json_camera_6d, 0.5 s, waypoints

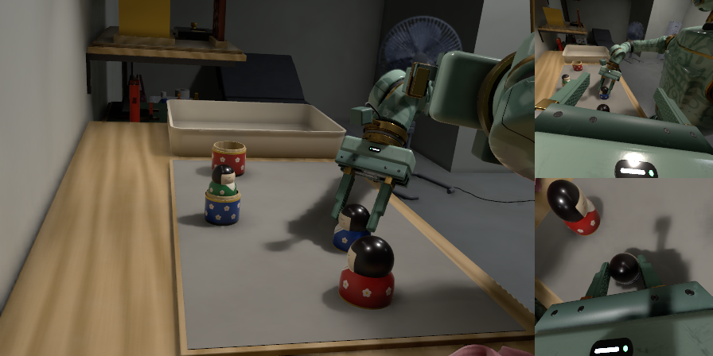R 133 61 813, -37 90 -21, -86 -25 45, 47. L 187 -72 464, 15 -19 97, 97 21 -11, 110. Camera 367, 7 -94 -32
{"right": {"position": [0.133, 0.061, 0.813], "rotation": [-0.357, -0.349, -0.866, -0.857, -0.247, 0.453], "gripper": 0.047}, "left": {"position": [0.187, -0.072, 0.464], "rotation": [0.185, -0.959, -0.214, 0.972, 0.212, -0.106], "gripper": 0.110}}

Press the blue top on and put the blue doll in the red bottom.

{"right": {"position": [0.098, -0.002, 0.802], "rotation": [-0.504, -0.406, -0.762, -0.720, -0.289, 0.630], "gripper": 0.037}, "left": {"position": [0.187, -0.073, 0.465], "rotation": [0.189, -0.958, -0.215, 0.971, 0.215, -0.105], "gripper": 0.110}}
